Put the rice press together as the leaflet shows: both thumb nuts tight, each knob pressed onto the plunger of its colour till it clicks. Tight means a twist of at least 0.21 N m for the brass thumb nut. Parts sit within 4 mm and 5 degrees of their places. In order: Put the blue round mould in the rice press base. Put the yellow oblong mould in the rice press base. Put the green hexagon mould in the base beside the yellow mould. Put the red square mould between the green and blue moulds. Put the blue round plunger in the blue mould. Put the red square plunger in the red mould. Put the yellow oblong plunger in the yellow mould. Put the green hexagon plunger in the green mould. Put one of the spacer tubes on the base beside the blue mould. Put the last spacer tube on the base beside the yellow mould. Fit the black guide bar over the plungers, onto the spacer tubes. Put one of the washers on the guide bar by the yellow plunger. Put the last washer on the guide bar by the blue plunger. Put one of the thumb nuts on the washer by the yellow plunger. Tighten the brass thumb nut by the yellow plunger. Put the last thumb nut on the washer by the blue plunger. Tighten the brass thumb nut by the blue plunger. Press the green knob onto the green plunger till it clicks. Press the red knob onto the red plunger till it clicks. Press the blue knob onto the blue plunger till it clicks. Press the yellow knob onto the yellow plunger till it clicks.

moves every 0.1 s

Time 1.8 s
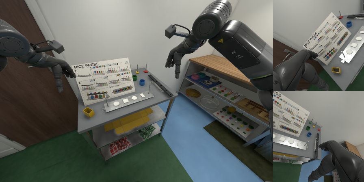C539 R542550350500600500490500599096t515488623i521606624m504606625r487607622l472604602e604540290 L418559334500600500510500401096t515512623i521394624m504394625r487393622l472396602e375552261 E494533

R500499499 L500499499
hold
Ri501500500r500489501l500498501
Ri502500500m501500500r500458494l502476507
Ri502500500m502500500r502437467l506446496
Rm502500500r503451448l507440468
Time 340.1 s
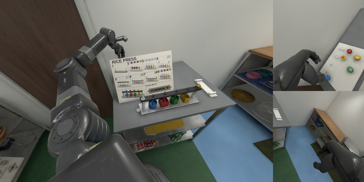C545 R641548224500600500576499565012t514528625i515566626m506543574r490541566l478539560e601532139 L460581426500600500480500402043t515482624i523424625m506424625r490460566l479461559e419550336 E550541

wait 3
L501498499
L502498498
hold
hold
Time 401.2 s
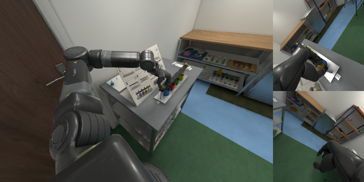C545 R641548224500600500576499565012t514528625i515566626m506543574r490541566l478539560e602532139 L531598353500600501407500462017t524469624i524434625m505440624r490457556l478458551e431541341 E550541

Lt485476491m501504498
Lt484477491i498513496
L503498497499507500500
L503498497499521500500t485476490
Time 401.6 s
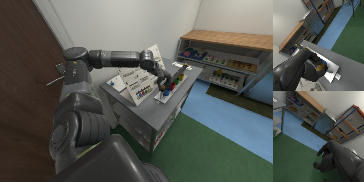C545 R641548224500600500576499565012t514528625i515566626m506543574r490541566l478539560e602532139 L531598353500600501405500469019t522470624i525434625m505440624r490457556l478458551e431542341 E550541

L503498497499526500500
L503498497499517499500
L503498496t485473489i498515496m502505498e502496500
Lt499475491i497517495m501505499
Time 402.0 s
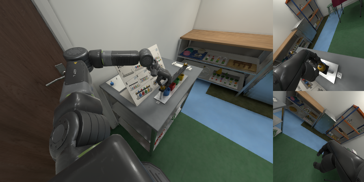C545 R641548224500600500576500565012t514528625i515566626m506543574r490541566l478539560e601532138 L532598354501600501401501488001t502456618i525437625m506443623r490457556l478458551e430542340 E550541

Lt514484495i497514496m500507497
L498498494499502501500t513497501i498509498m499506498
L497500495499513502500t511506505i499505499m500503499
L496501495499525502500t510509505i500503499m500501500
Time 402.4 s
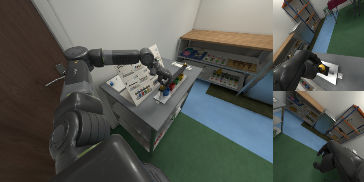C545 R641549224500600500576500565012t514528625i515566626m506543574r490541566l478539560e601532138 L532597354501600502400501501000t506449617i523440625m506444623r490457556l478458551e431541341 E550541

L496501495499522501500t510511506m500499501
Lt509512506i500503500r500501501
L496502494t509512506i500502500m500499500r500501502l501501502
Lt509513506m500499500r500501503l501501503
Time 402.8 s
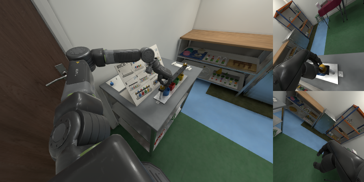C545 R640549224500600500576500565012t514528625i515566626m506543574r490541566l478539560e600532138 L532597354502600502401502515000t506451618i524439626m506441625r490458557l479459552e432542342 E550541

Lr500501504
Lt507514505i500501499m500499500r500500502
L495503495498501502500t506518506i500497500m500495500r500502503l501501502
L495503495498502502500t505523506i500492500m500491500r500502504l500501504
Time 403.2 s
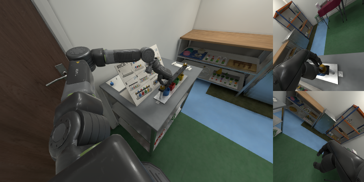C545 R640549224500600500576499565012t514528625i515566626m506543574r490541566l478539560e601532138 L532597354502600502401502516004t505456620i524437626m506437625r490459561l479460555e433542342 E550541

L495504495498502502500t505524505i500491500m500490500
L496505496498502502500t508523504m500493500l500500503
L497506497498502502500t511523504r500500502
L498504499498495501500t514516502
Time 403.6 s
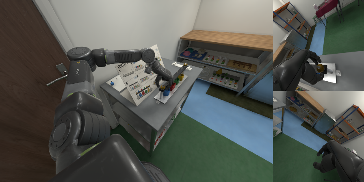C545 R641549224500600500576499565012t514528625i515566626m506543574r490541566l478539560e601532139 L532598353500600501402500519038t514482624i524429625m506428625r490460565l479460559e434542342 E550541

L499500500499479501500t506503501r500500502l500501501
L499499499499467500500t500496500
L500498498500462500500t497494500
L500498499500461500500e499500500
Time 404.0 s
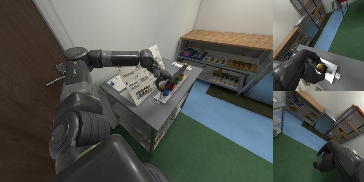C545 R641549224500600501576499565012t514528625i515566626m506543574r490541566l478539560e601532139 L532598353499600500404500473036t516480625i524429626m506428625r490460566l479461560e431542341 E550541

L500499500500460500500t499498500
L500499500500457500500
L500499500500454500500
L500499500500450500500
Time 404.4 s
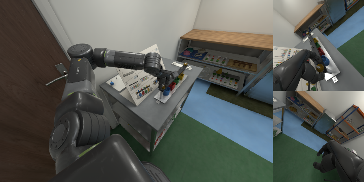C545 R641548224500600501576499565012t514528625i515566626m506543574r490541566l478539560e601532139 L531597353500600499438500421035t515479625i524429626m506428625r490460566l479461560e436540343 E550541

L500499500500446500500e548481508
L501499500500445500500
L500499500501444501500
L499500499500453501500t500494500i500506500m500505500
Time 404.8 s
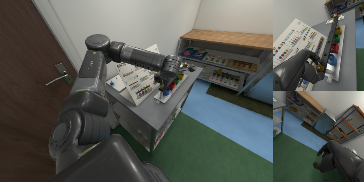C545 R640548224500600500576499565012t514528625i515566626m506543574r490541566l478539560e601532139 L532597353501600500511500401035t515478625i524429626m506429625r490460566l479461560e456533346 E550541

L499500499500474501500
L499500499500490501500t500494500i500506500m500505500
L498499500500497501500t500494500i500505500m500505500
L498499500500498501500t500499500i500502500m500503500e504496499
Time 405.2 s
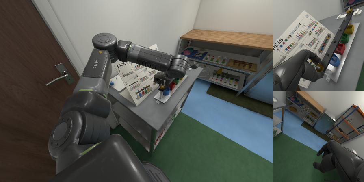C545 R640548224500600501576499565012t514528625i515566626m506543574r490541566l478539560e601532139 L532597353500600501527501404024t516473625i524436626m506434626r490460566l479461560e463533346 E550541

L499500500499497500500t501486496i499506498m500506498r500499499l500499499
L499500499499506500500t502472489i498512495m499511494r500500497l501500497
L499500500500525500500t503468487i497514495m499514493l501499497
L498499500500540500500t502470488r500500497
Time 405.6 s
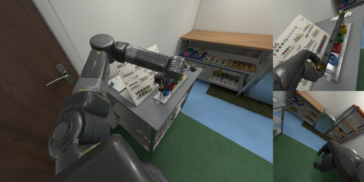C544 R641549224500600500576500565012t514528625i515566626m506543574r490541566l478539560e601532139 L532598353500600500506500400019t520470624i523436625m505436624r490460563l479461557e460533346 E550541

L498498500500546500500t500466485i497518493m500516493r500500497l501500498e454508498
L499498500500538499500t496467485i498520493m500515494r500500497l500500498
L500498500501520499500t491469486m501513494r500500497l500500498
Lt486472488i498518494m501511496r500500497l500500498
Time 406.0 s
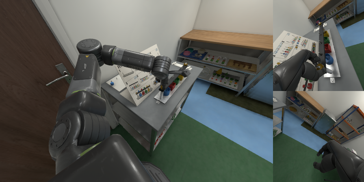C545 R641548224500600500576499565012t514528625i515566626m506543574r490541566l478539560e601532139 L532598353500600501465500406015t528468623i524437625m504439624r491460560l479460554e446536345 E550541

L501498499500502500500t483474489i497516494m502509496l500499498
Lt482476490i497514495m502508496r500499498l500499498
Lt481479492i498511497m502507497l500499498
L502498500500502499500t483482493i499510497m502506497r499499499
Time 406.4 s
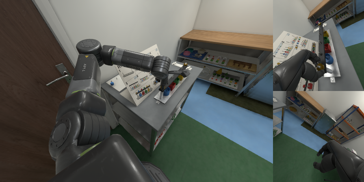C545 R641548224500600501576499565012t514528625i515566626m506543574r490541566l478539560e601532139 L531598353499600500465500406019t519471624i525435626m505438624r491459557l479459552e446536345 E550541

L502498500500514499500t488481493i498512496m502505498r499499499l500499499
L502499500500526500500t490482494i498511497m501504498
L502499500500523500500t490479492i498511496m501507497r500499499
Lt492475491i498511497m500510496r500498499
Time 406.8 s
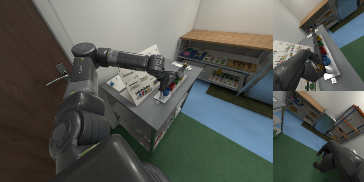C545 R641548224500600501576499565012t514528625i515566626m506543574r490541566l478539560e601532139 L532598353500600500442500419020t517472624i524438625m506436625r490458556l478458551e439539344 E550541

Lt492474490
Lt492472489i498511496m500511495
Lt492473490
Lt495485496i499506498m500506498
L498499501500502500500t499499500i500500501m500501500
Lt500501500i500499500m500499500
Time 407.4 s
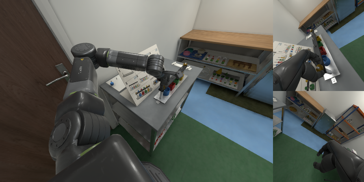C545 R641548224500600501576499565012t514528625i515566626m506543574r490541566l478539560e601532139 L532598353500600500441500419020t518472625i525438625m506436625r490457556l478458551e439539344 E550541

L498499501500503500500t499501500i500499500m500498500
Lt498502500i500498500m500498500
L499499500499502500500i500497500m500497500
L499500500499494500500t497505499i499492500m500494500r500501502l500501501e504496501
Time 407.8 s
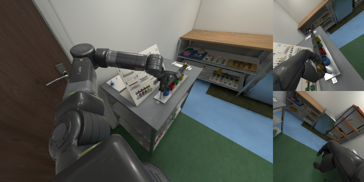C545 R641548224500600501576499565012t514528625i515566626m506543574r490541566l478539560e601532139 L532598353500600500438500422026t518475625i525435626m506433625r490457556l478458551e438540344 E550541

L499500500500478500500t497505499m500496500r500501504l500501503
L500500500500464500500i499496500m500497500r500503505l501503504e534485505
L500500499500458500500t499500500r500501506l501502505
L500498500500457501500l500500503
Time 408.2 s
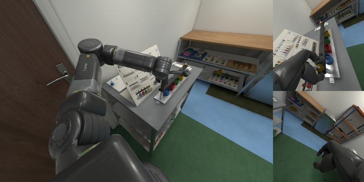C545 R641549224500600500576500565012t514528625i515566626m506543574r490541566l478539560e601532139 L532598353501600500477500403036t515480624i524428626m506428625r490460562l479461555e449535345 E550541

L500498499500457501500r500500504l500500503
L499499499500464501500t500495500i500506500m500505500l500500503e536493500
L499499499501480500500t500490500m500510500
L499499500501492500500i500506500m500505500r500500501
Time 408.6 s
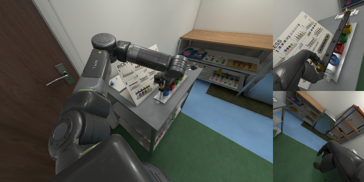C545 R641549224500600500576500565012t514528625i515566626m506543574r490541566l478539560e601532139 L532598353500600500524500403027t515474624i524433626m506433625r490460566l478461559e462533346 E550541

L499499500500497500500t499500500i500506500m500505500
L499500500500498500500t501489496i499506498m500506497r500500499l501500499
L499500500500498500500t502475491i498512496m500512495r500500497l501500497
L499499499500506500500t503473490m500512494
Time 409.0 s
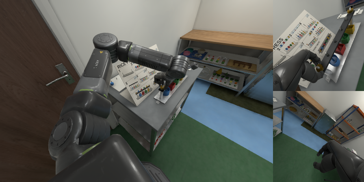C545 R641548224500600501576499565012t514528625i515566626m506543574r490541566l478539560e601532139 L532598353500600500528500404021t515472624i523437625m506435625r490460565l479461558e464533346 E550541

L499499499500524500500t502473491i499512496m500513495r500500497l501500497
L498499500500540500500t502472490i499513495m499514494r500500497e463504499
L499499500500546500500t500469488i498515495m499515494r500500497l500500498
L500499500500538500500t496467485i497517493m500515493r500500497l500500498
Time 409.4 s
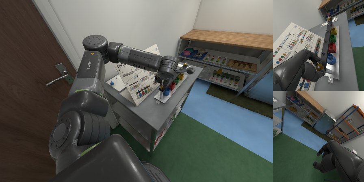C545 R641548224500600501576499565012t514528625i515566626m506543574r490541566l478539560e601532139 L532597353500600500490500401019t523470624i524437625m505437624r490460561l479461555e451534345 E550541

L500498500500521499500t493468486i497517494l500500498
Lt490470487i497517494m501512494r500499497l500499498
Lt489472488i497517494m501511495l500499498
Lt488474489i497516494m501510495
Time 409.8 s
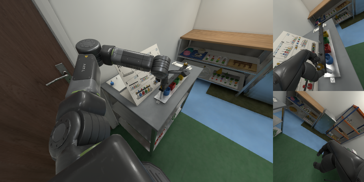C545 R641548224500600501576499565012t514528625i515566626m506543574r490541566l478539560e601532139 L531597353500600500464500407017t524469624i524435625m504439624r490459558l479460553e445536345 E550541

L502498500500502500500t487476490i498515495m502509496r499499499l500499499
L502499500500513500500m502508496
L502499500500525500500t488476491i498514496r500499499l500499499
L503498499500522499500m501507497r500499499l500499499
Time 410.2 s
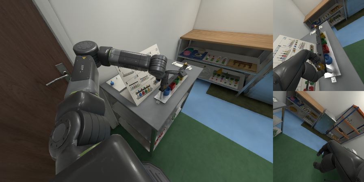C545 R641548224500600501576499565012t514528625i515566626m506543574r490541566l478539560e601532139 L531598353499600500449500414019t521471624i524435625m505439624r490458557l478459551e441538344 E550541

L503498499500511499500e492501498
Lt488475490r500499499
Lt489476490i499511496
Lt489476491
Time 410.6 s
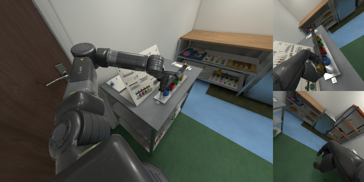C544 R641549224500600500576500565012t514528625i515566626m506543574r490541566l478539560e601532139 L532598353500600500442500419020t518472624i524437625m505437625r490457556l478458551e439539344 E550541

Lt494487496i499506498m501505498
Lt500499500i499500500m500501500
Lt500501500i500499500m500499500
Lt500501500i500498500m500499500
Lt499501500i500498500m500498500
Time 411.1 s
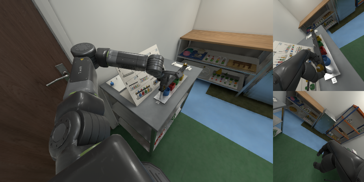C545 R641549224500600500576499565012t514528625i515566626m506543574r490541566l478539560e601532139 L532598353500600500441500419024t519475625i524435625m505436625r490457556l478458551e439539344 E550541

Lt499502500i500497500m500497500
Lt498506499i500493500m500492500r500500503l500501501
Lt496506499m501493500r500501504l501502505
Lt497503500r500502507l500501504
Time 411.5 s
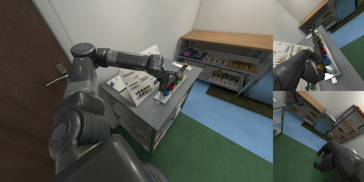C545 R641549224500600501576499565012t514528625i515566626m506543574r490541566l478539560e601532139 L532598353500600500441500419037t516480624i524428625m506428625r490458559l478460554e439539344 E550541

Lr500501504l500500504
Li500499500r500500503l500501504
Lr500500502
Ll501501503
Lr500500502
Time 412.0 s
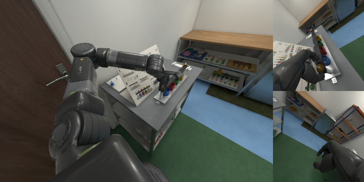C545 R641549224500600501576499565012t514528625i515566626m506543574r490541566l478539560e601532139 L532598353500600500441500419038t516480624i524427625m506427625r490459564l479461559e439539344 E550541

Lr500500502
hold
Lr500501501
hold
L499500500
Lt499499500
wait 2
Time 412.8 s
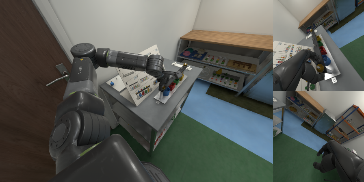C545 R641549224500600500576499565012t514528625i515566626m506543574r490541566l478539560e601532139 L532598353500600500441500419037t515479624i524427625m506427625r490460566l479461559e439539344 E550541

L500485500
L500470500500501500500
L499455499500504500500
L499448499500508500500e494487495
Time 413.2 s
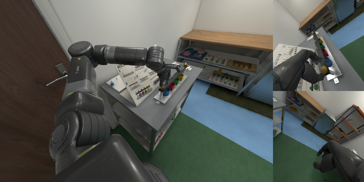C545 R641549224500600500576500565012t514528625i515566626m506543574r490541566l478539560e601532139 L532588353500600500439500421037t515479624i524427625m506427625r490460566l479461559e437537343 E550541

L499444500500509500500e495483494
L499443501500510500500
L495444503500511500500
L490447508500511500500t500503500i500497500m500497500
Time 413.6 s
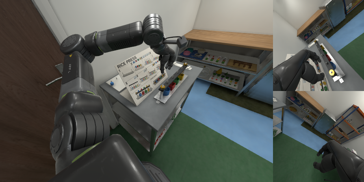C545 R641548224500600501576499565012t514528625i515566626m506543574r490541566l478539560e601532139 L531564353500600500428500430037t515479624i524427625m506427625r490460566l479461559e435531341 E550541

L481453517500511500500
L472462525500511500500
L464476531500510500500e480508494
L460486535500508500500
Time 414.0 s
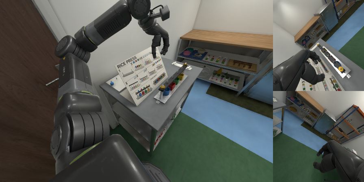C545 R641548224500600501576499565012t514528625i515566626m506543574r490541566l478539560e601532139 L520548363501600500418500442042t515482624i524424625m506424625r490460566l479461559e429532339 E550541

L459494536500507501500
L459498536500507501500
L458500537500507500500
L458500536501507500500
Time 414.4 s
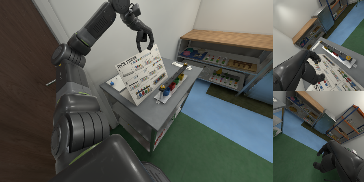C545 R641548224500600501576499565012t514528625i515566626m506543574r490541566l478539560e601532139 L503547378500600499413500451043t515482624i524424625m506424625r490460566l479461559e423538337 E550541

L459499536501506500500
L459499536500506501500
L459501537500507501500e501496500
L460504536501508501500e503494501
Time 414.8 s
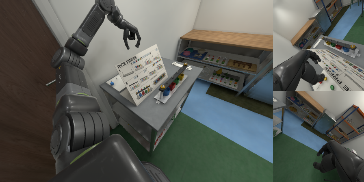C545 R641548224500600501576499565012t514528625i515566626m506543574r490541566l478539560e601532139 L486548393500600499409500459043t515482624i524424625m506424625r490460566l479461559e422540336 E550541

L461511535501508500500e505495502
L464522531501508500500
L472534525501508500500
L481544517501508501500
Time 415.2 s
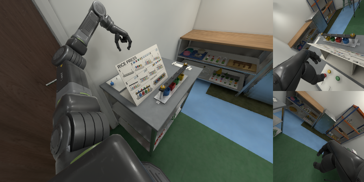C545 R641548224500600500576499565012t514528625i515566626m506543574r490541566l478539560e601532139 L472554405501600500405501469043t515482624i524424625m506424625r490460566l479461559e423540337 E550541

L489552509500508501500
L496553503500507500500
L500553500501507500500
L500553499501507500500
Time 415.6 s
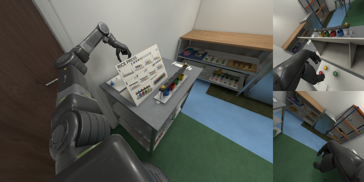C545 R641548224500600500576499565012t514528625i515566626m506543574r490541566l478539560e601532139 L468579409500600500402500481043t515482624i524424625m506424625r490460566l479461559e421546337 E550541

L500554499500506500500
L500554499500506500500
L500552499500506500500
L500548499500506500500e508504505
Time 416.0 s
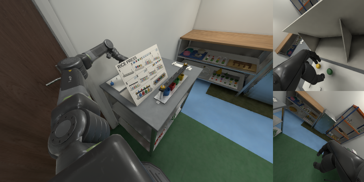C545 R641548224500600500576499565012t514528625i515566626m506543574r490541566l478539560e601532139 L468602409500600500400500491043t515482624i524424625m506424625r490460566l479461559e422551337 E550541

L500540499501504500500
L500528500501502499500
L500514499
L500503499500500500500
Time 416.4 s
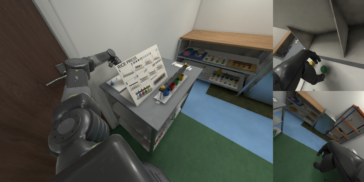C545 R641549224500600500576499565012t514528625i515566626m506543574r490541566l478539560e601532139 L468616409500600500400500495043t515482624i524424625m506424625r490460566l479461559e425552339 E550541

hold
hold
hold
hold
L502498499
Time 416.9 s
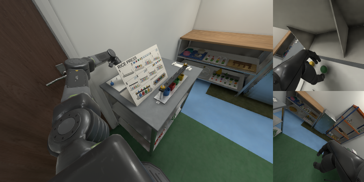C545 R641549224500600500576499565012t514528625i515566626m506543574r490541566l478539560e601532139 L468615409500600500400500495043t515482624i524424625m506424625r490460566l479461559e424552339 E550541

hold
hold
hold
L499508499
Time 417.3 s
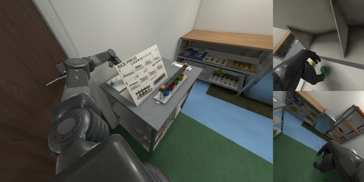C545 R641549224500600500576499565012t514528625i515566626m506543574r490541566l478539560e601532139 L469615409500600500400500495043t515482624i524424625m506424625r490460566l479461559e424552339 E550541

L498516499
L498518499
L499513499
L500507499
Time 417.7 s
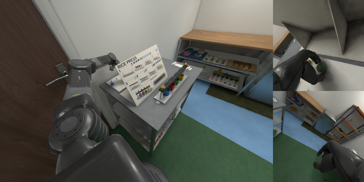C545 R641549224500600500576499565012t514528625i515566626m506543574r490541566l478539560e601532139 L468623409500600500400500495043t515482624i524424625m506424625r490460566l479461559e426554339 E550541

hold
hold
Lt500496500i500502500m500502500
Lt500491500i500508500m500508500
Lt500488500i500512500m500511500
